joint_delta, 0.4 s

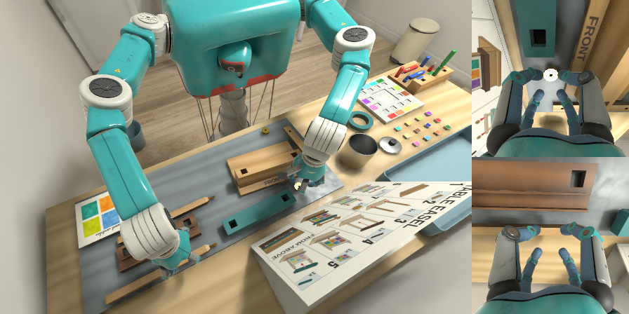R joints 90 47 -94 42 -71 81 141, 625 -376 73, 0 -1 -100, 63 77 -1, 45, tips 0 -29 123, 29 0 123, 0 29 123, -29 0 123. L joints 96 13 -84 46 -81 82 -78, 561 7 60, 0 0 -100, -65 -76 0, 35, tips 0 24 123, 24 0 123, 0 -24 123, -24 0 123. Torso joints 368. Base. Camera 772 -273 646, -52 19 -83, 37 93 -2

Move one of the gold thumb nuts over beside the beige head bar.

Rt500500500i499500500m500499500r500500500 L475487489488488476496501i500500500m500500500r500500500 B500500500
